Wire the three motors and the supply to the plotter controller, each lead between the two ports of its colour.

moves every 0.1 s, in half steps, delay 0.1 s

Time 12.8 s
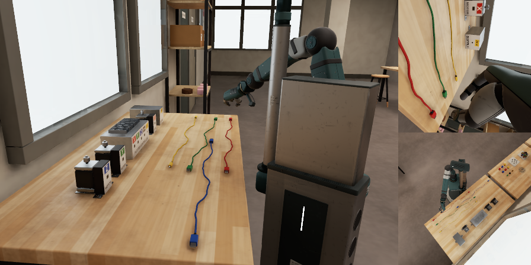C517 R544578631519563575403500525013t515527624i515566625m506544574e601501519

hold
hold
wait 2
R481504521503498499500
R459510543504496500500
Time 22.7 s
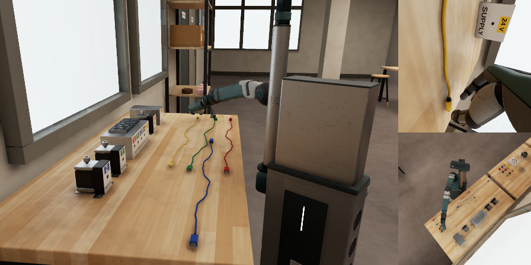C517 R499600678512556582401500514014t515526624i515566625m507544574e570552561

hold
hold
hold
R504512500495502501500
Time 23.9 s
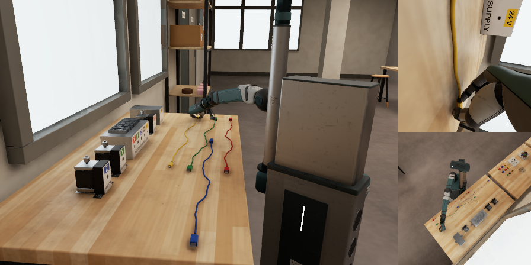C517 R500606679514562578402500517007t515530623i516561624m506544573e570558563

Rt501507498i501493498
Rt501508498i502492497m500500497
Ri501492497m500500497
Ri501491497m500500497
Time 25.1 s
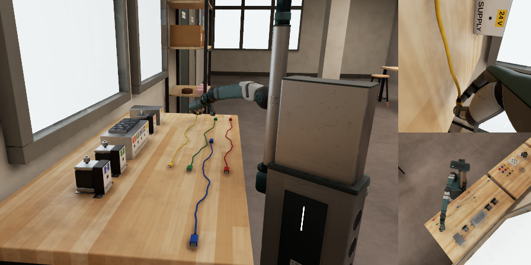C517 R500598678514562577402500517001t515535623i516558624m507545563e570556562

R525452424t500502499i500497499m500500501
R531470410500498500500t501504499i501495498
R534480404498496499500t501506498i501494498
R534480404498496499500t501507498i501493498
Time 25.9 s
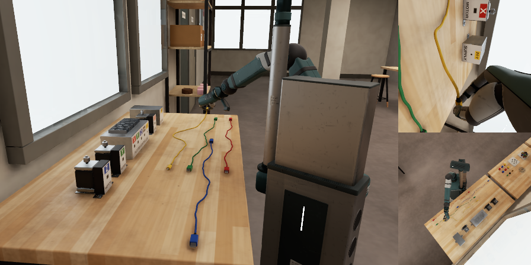C517 R513585641509561578401500512001t516535623i516558624m507545563e584514537

R513492461
R505498487500500500500t501508498i501492497
Rt500506499i500493498
R499500502498500499500t500502500i499497499
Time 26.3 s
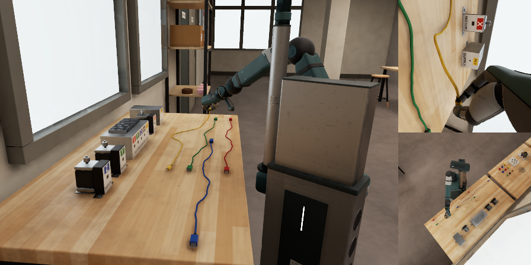C517 R515584634508561578401499510001t516535623i517558624m507545563e588509530

Rm500500501
R500500500t501503499
Rt501505499i501496499m500500502
hold
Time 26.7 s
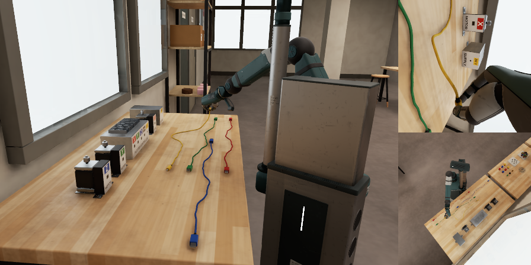C517 R515584634508562578401500511002t516534624i516558625m507545563e588509530

B504500503
B510500508
B517500515
B524500521
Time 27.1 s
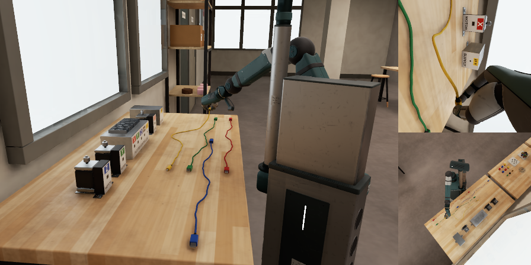C517 R515584635507562578400500509002t516535624i516558625m507545564e589509531

B531501527
R500500500 B538501532
B543501535
B549502540
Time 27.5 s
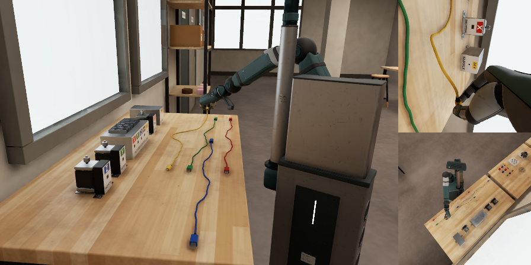C517 R512584637501562578400500501002t516535624i516558625m507545564e594509540

B554502546
B559503548
R500500500 B562503551
B566503553
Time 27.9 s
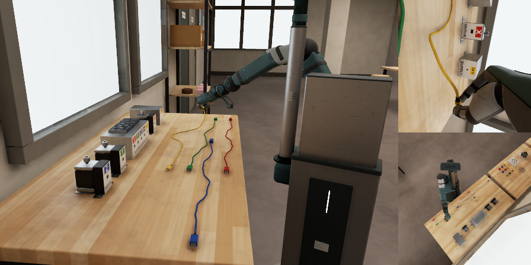C517 R506584641490562578401500487002t516535624i516558625m507545564e601509555

B568504555
B570504558
B572504558
B573504558
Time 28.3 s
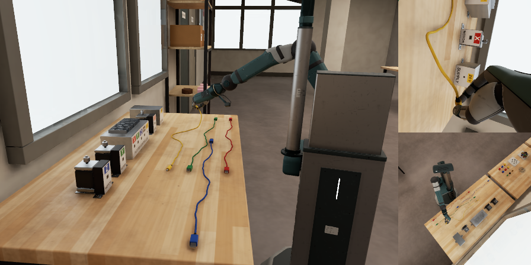C517 R498584645476562575405500470002t516535624i516558625m507545564e606509577

B573504559
B572504558
B570504557
B567504555
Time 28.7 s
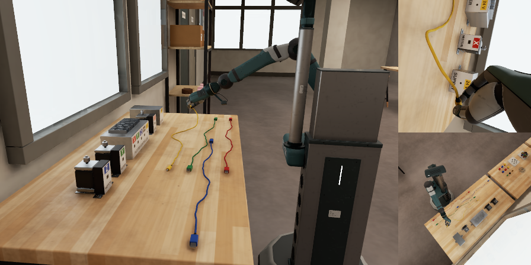C517 R490584649463562569412500453002t516535624i516558625m507545564e609509601

B564504552
B561503549
B557503545
B553503542
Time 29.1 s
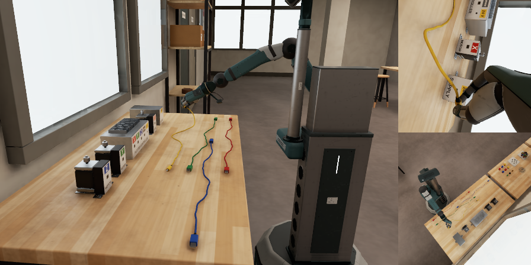C517 R482584651453562563420500440002t516535624i516558625m507545564e607509622

B547503538
B541502532
B535502526
R500498500 B529501522
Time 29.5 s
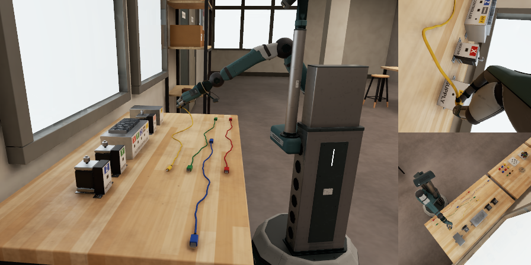C517 R477584650447562557427500432002t516535624i516558625m507545564e603509637

B522501516
R500500502 B515501511
B508501506
hold
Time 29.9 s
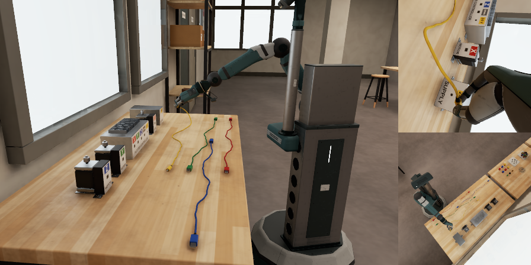C517 R474584652444562554431500428002t516535624i516558625m507545564e601509645

hold
hold
hold
hold
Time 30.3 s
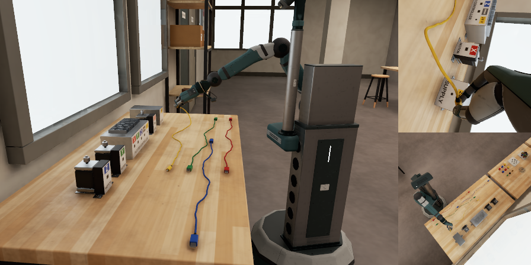C517 R474584652444562555431500428002t516535624i516558625m507545564e601509646

hold
hold
hold
hold
R502504498508494497500 B500500500
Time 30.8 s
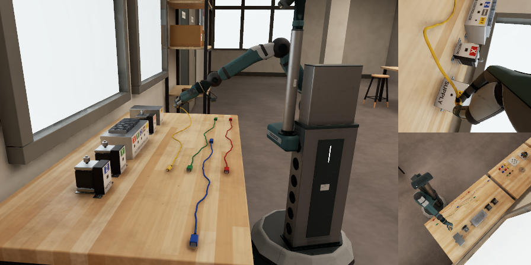C517 R474584651443562554431500428002t516535624i516558625m507545564e601509646

R506508497515490492500
R507510495521486489500
R507512495524482487500
R507512493526480486500
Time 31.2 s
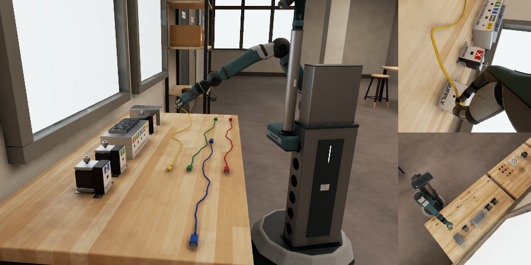C517 R475585651443559556436511424002t516535624i516558625m507545564e601509645

R507514495524480487500
R507514495524480487500
R507514495524478487500
R509512495524478487500
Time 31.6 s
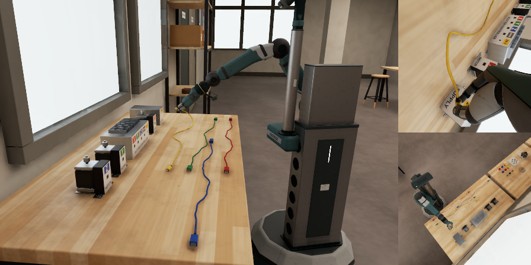C517 R476588650440554559450532419002t516535624i516558625m507545564e599510645

R510512497522478487500
R510512497522478487500
R508512497522478487500
R508512497520476487500
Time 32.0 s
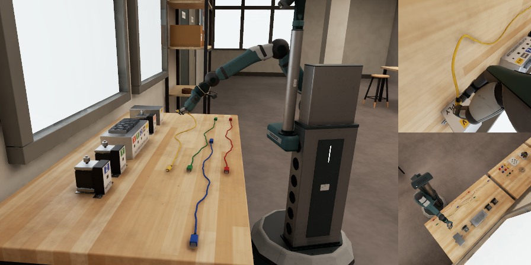C517 R478591649435550557468550420002t516535624i516558625m507545564e599511644

R506514497520478487500
R492514499517480490500
R476514501513484492500
R464514503507492495500
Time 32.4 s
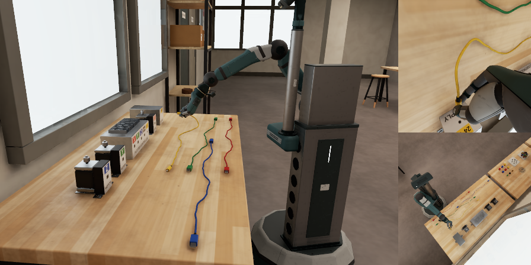C517 R478594648430548554486564425002t516535624i516559625m507545564e596512644

R462512503
R476506503
R492500501
hold
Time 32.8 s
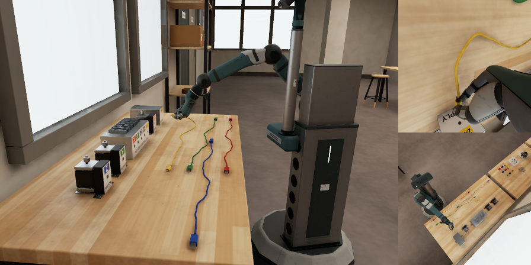C517 R471596649430548553490567426002t516535624i516559625m507545564e590517644

hold
R482502502504496501500
R464504505506492503500
R458506506506492503500
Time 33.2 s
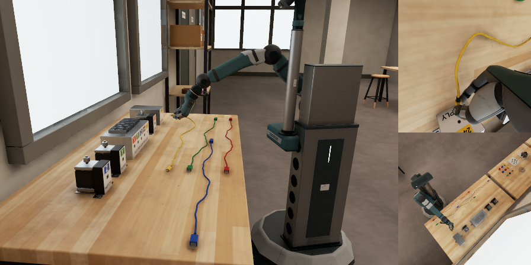C517 R469596649429546552490568427002t516535624i516559625m507545564e589518644

R466502505506494503500
R482500502505496503500
hold
hold
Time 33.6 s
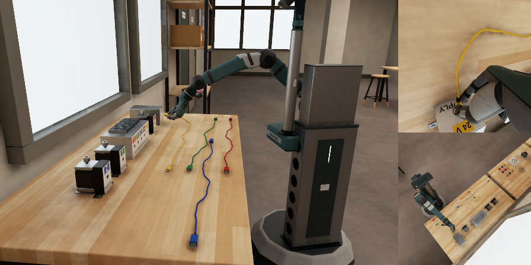C517 R462597650425543551492570429002t516535624i516559625m507545564e584523644

hold
R494498501
R488498502
R488500502
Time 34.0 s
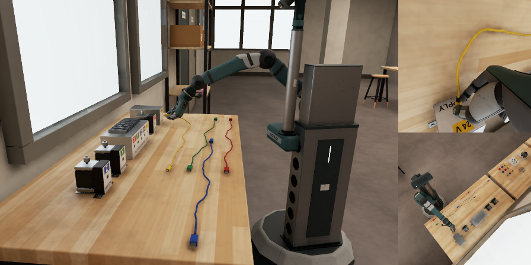C517 R461596650425542551492571430002t516535624i516559625m507545564e584523644

R492500501
R494498501
R494498501
R494498501
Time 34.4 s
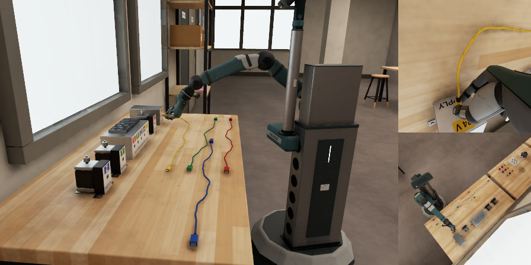C517 R459596650425543551492571430002t516535624i516558625m507545564e582524644

R492498501t500505498i500494498
R492500501t500507498i501493498
R492500503t500508498i501492498m500500499
Rt500509497i502490497
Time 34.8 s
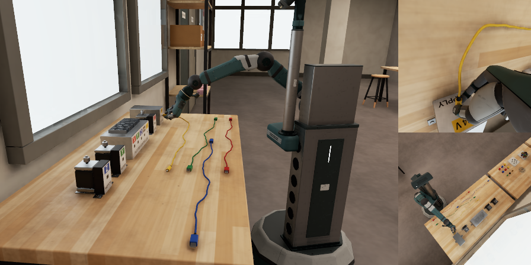C517 R458596650425543551492571430001t517535624i516558625m507545564e582525644

Rt500510497i502489497
R496500501t500511496i502487495m500500499
hold
Rt500513495i502485494
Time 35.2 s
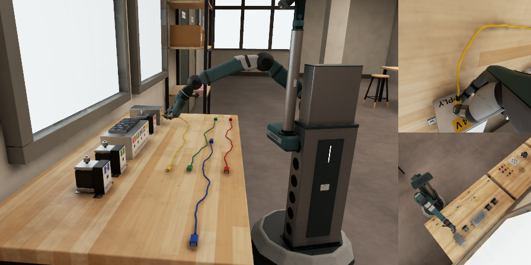C517 R458596650425543551492571430000t517536624i517558625m507545563e581526644

R496498501t501518493i503482492
R494498501t501519493i503481492
R488498502
R484498504
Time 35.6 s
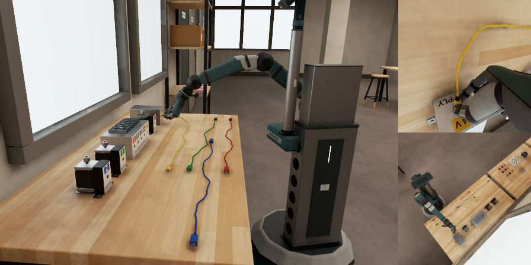C517 R458596650425543551492571430000t517536623i519557625m507545563e581526644

R480498505
R480500505
R484500504
hold
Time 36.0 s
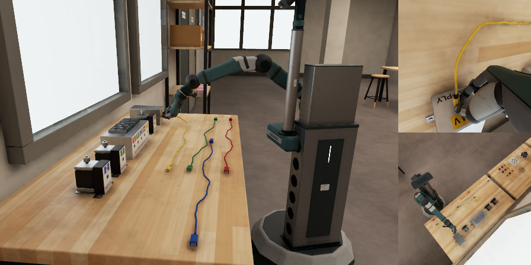C517 R455596650425543551492571430000t515540622i519556625m507545563e579528644

Rt503513495i501482492
R495504509
hold
R499504510t501512495
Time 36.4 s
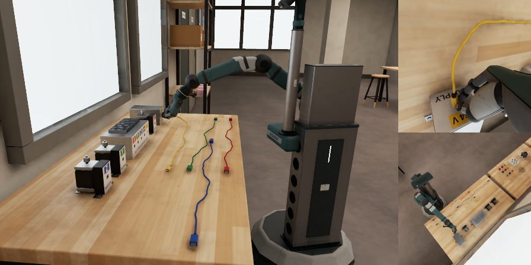C517 R455595649425542551492571430000t516543622i522555624m507545563e579528644

R504504512
R506504511
R506504511
R506502511t503508497
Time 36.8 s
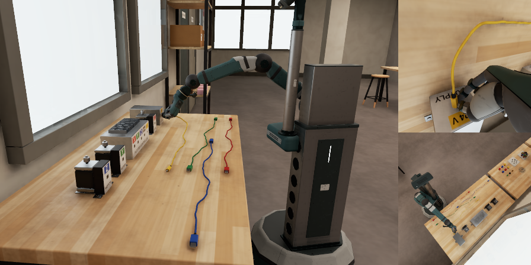C517 R455595649425542551492571430000t513547620i522555624m507545563e580528644

R506502511
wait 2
R506496501500500498500t503502499i497485494m500500501
R509486493500498498500t502492502i496494497m500499505
R511468492t502481504i496508500m499501507
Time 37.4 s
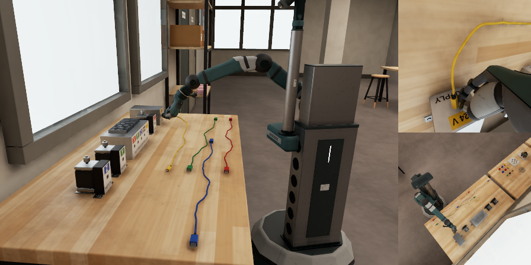C517 R456595649425543551492571430000t514548620i521554624m507545563e580527644

R513456492t503480504i498516502m499499509
R513446490500498500500i498515502
R513444492i498509501m500499504
R509462495m500500502
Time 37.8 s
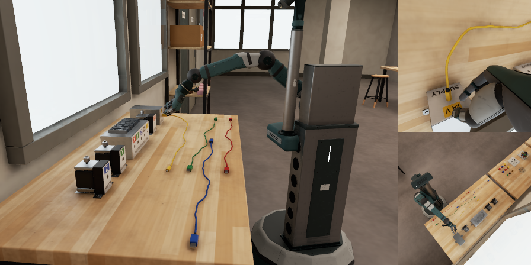C517 R458588648425543550493571430008t515530624i517563625m506544571e583523643

hold
R500500502
R501500504
hold
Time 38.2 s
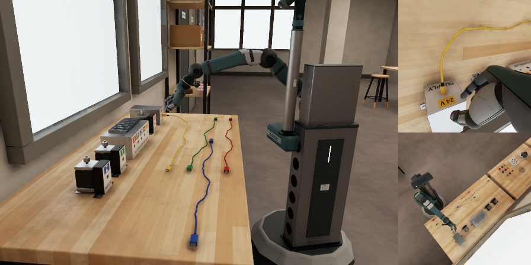C517 R459582647424543550494571429016t515525624i515568625m506544574e585522643

hold
Rt500499500i500502501
Rt499491501i499511502
Rt499478502i499524502
Rt500468499i500531498
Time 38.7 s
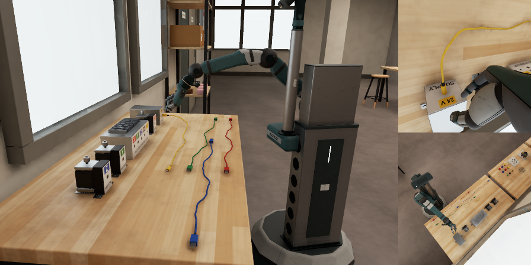C517 R459582647424543550493571430023t515521625i515575627m506544574e585522643

Rt501471497i501526496
R500500500
hold
hold
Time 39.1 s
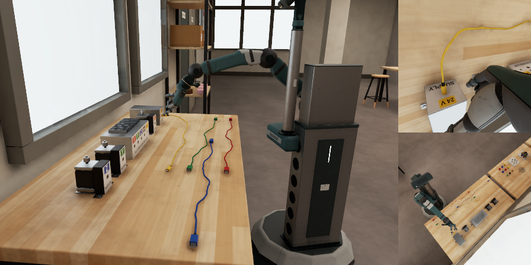C517 R459582647424543550493571430070t515489623i515605624m506544574e585522643

hold
R503500494490510501500t500515501i500489502
R506500485480522501500t500517499
R509498479470532502500t500515497i500487500
R509498475464538501500t500511491i500489493
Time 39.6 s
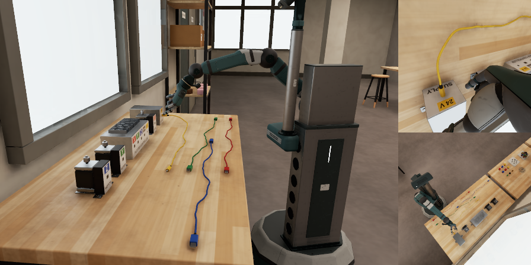C517 R460582646428546552488565425056t515499624i515597626m506544574e585521643

R510498472460542501500t501512484i500489488
R510498470460542501500t501510486i501488483
R512498470458542502500t501511491i501490488
R512498470458542502500t500510497i501490494
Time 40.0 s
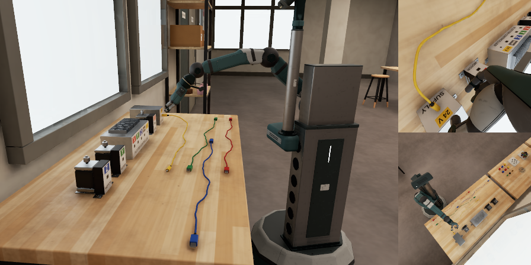C517 R463582640444561556463542417032t517515610i516581614m506544574e586520641

R512498470458542500500t500506499i501490499
R510500472458542500500i501495500
R510500472458542500500i501495500
R512500472456542500500i500498500
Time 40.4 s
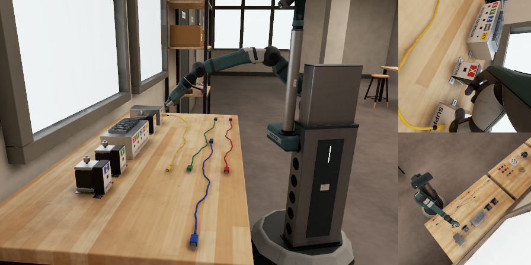C517 R466583634461578549437516424018t517523607i517569608m506544574e588519640

R512500470456542500500t500502500
R512500470456540500500
R512500472458540500500t500502499i500496498m500500499
R512500472456540500500t501502500i500499500m501500500
